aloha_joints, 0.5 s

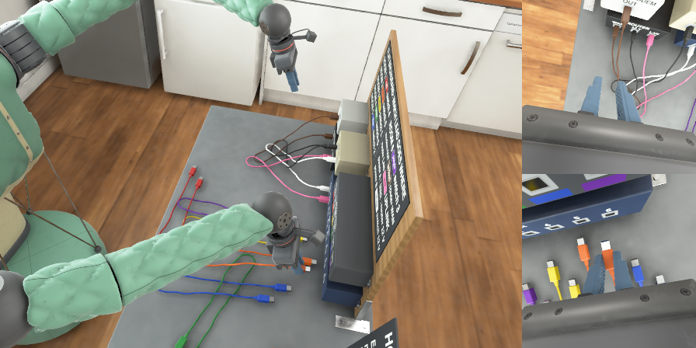R joints 97 28 -102 78 -101 65 -130, 1009 -106 54, 41 4 -91, 8 -100 0, 14. L joints 118 56 -112 95 90 -72 42, 886 415 214, 39 2 -92, 6 -100 0, 22. Torso joints 451. Camera 968 -636 902, -10 68 -72, 97 23 8
[2.061, 0.980, -1.961, 1.659, 1.568, -1.254, 0.729, 0.20, 1.692, 0.492, -1.784, 1.368, -1.762, 1.139, -2.269, 0.13, 0.451]

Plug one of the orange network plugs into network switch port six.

[2.061, 0.980, -1.961, 1.659, 1.567, -1.254, 0.729, 0.20, 1.679, 0.465, -1.775, 1.274, -1.740, 1.135, -2.330, 0.00, 0.451]
